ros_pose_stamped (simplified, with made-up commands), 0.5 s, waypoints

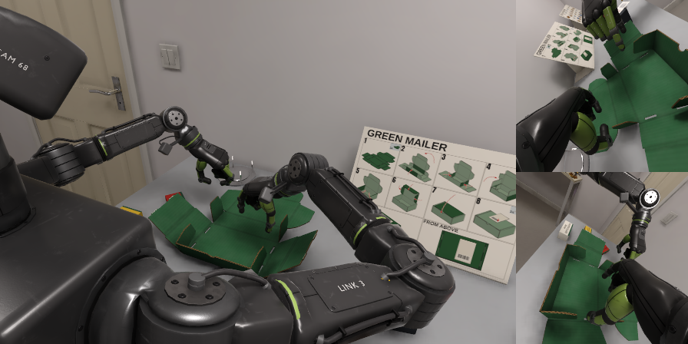R 501 -49 954, 3 15 -99, 27 95 15, 50, tips 15 3 124, 15 91 125, 6 44 74, -10 40 66, -22 39 59. L 612 134 936, 11 2 -99, -23 97 0, 14, tips 18 -27 106, 18 -67 107, 6 -44 74, -10 -41 66, -21 -39 59. Base. Camera -121 -380 1488, 77 40 -50, 45 -89 -1
right_pose: {position: {x: 0.5008, y: -0.0486, z: 0.9542}, orientation: {x: 0.136, y: 0.988, z: 0.076, w: 0.004}}
right_gripper: {position: 0.0498}
right_thumb: {thumb_x: 0.0150, thumb_y: 0.0025, thumb_z: 0.1243}
right_index: {index_x: 0.0152, index_y: 0.0911, index_z: 0.1254}
right_middle: {middle_x: 0.0062, middle_y: 0.0436, middle_z: 0.0741}
right_ring: {ring_x: -0.0098, ring_y: 0.0404, ring_z: 0.0662}
right_little: {little_x: -0.0215, little_y: 0.0393, little_z: 0.0592}
left_pose: {position: {x: 0.6117, y: 0.1340, z: 0.9360}, orientation: {x: -0.117, y: 0.992, z: 0.005, w: 0.057}}
left_gripper: {position: 0.0139}
left_thumb: {thumb_x: 0.0175, thumb_y: -0.0265, thumb_z: 0.1059}
left_index: {index_x: 0.0176, index_y: -0.0671, index_z: 0.1073}
left_middle: {middle_x: 0.0064, middle_y: -0.0437, middle_z: 0.0737}
left_ring: {ring_x: -0.0097, ring_y: -0.0407, ring_z: 0.0662}
left_little: {little_x: -0.0209, little_y: -0.0389, little_z: 0.0593}
base: {forward: 0.0000, left: 0.0000, turn_left: 0.000}

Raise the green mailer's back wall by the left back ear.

right_pose: {position: {x: 0.5056, y: 0.0035, z: 0.8846}, orientation: {x: 0.158, y: 0.987, z: -0.019, w: -0.004}}
right_gripper: {position: 0.0497}
right_thumb: {thumb_x: 0.0151, thumb_y: 0.0027, thumb_z: 0.1243}
right_index: {index_x: 0.0152, index_y: 0.0913, index_z: 0.1254}
right_middle: {middle_x: 0.0062, middle_y: 0.0431, middle_z: 0.0735}
right_ring: {ring_x: -0.0099, ring_y: 0.0404, ring_z: 0.0660}
right_little: {little_x: -0.0208, little_y: 0.0387, little_z: 0.0585}
left_pose: {position: {x: 0.6233, y: 0.1390, z: 0.9044}, orientation: {x: -0.086, y: 0.994, z: 0.016, w: 0.063}}
left_gripper: {position: 0.0140}
left_middle: {middle_x: 0.0064, middle_y: -0.0438, middle_z: 0.0738}
left_ring: {ring_x: -0.0097, ring_y: -0.0407, ring_z: 0.0664}
left_little: {little_x: -0.0206, little_y: -0.0388, little_z: 0.0592}
base: {forward: -0.0001, left: 0.0000, turn_left: 0.000}
